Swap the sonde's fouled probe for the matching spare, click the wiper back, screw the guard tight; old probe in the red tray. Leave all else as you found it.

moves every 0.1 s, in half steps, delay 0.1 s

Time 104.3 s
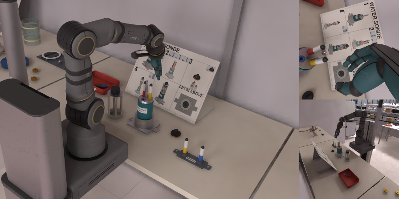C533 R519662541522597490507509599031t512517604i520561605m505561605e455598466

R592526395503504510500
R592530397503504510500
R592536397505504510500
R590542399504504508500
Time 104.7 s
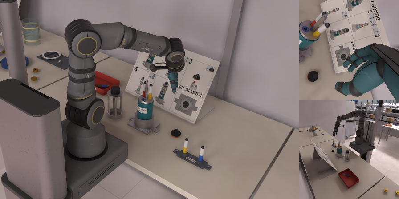C533 R536666521514599491509507599031t512517604i520561605m505561605e461597473

R586552401506502508500
R584560405506502508500
R579572410506502508500
R575584416506504508500
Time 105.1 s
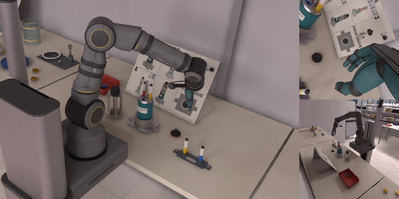C533 R548674507509599494510505599031t512517604i520561605m505561605e471599485

R564598428506504508500e620568541
R554608437506504508500
R536606458506502508500
R522594473506502506500
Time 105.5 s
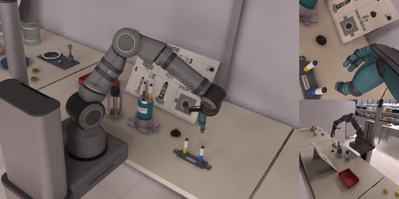C533 R561691493503600498511502599031t512517604i520561605m505561605e495613493

R509564488504502504500
hold
R500510500
hold
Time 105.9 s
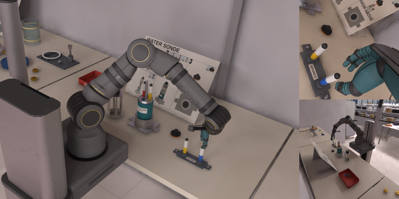C533 R563701491500600500512500599031t512517604i520561605m505561605e500617493

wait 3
R500498502
hold
hold
R498516502t501505500i500496500m500495499
R498534502m500495499
